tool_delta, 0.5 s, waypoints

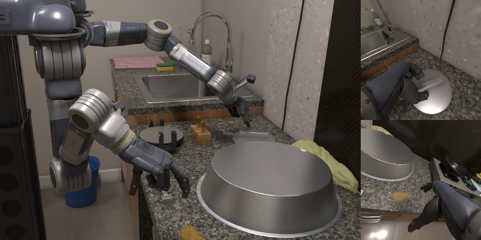R -42 459 756, 9 99 8, 99 -9 -10, 96, tips 15 -12 123, 24 105 124, 6 106 125, -10 40 66, -22 39 59. L 266 538 1397, 46 89 -8, -16 0 -99, 40, tips 15 -19 124, 24 -74 125, 6 -74 125, -10 -40 66, -22 -39 60. Base. Camera 617, 0 36 93, 100 -1 0

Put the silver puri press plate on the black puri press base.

R499500500500500500500t500500500i499500500m500500500r500500500l500500500 L499488510500497500501t500499500i500499500m500500500r500500500l500500501 B500500500
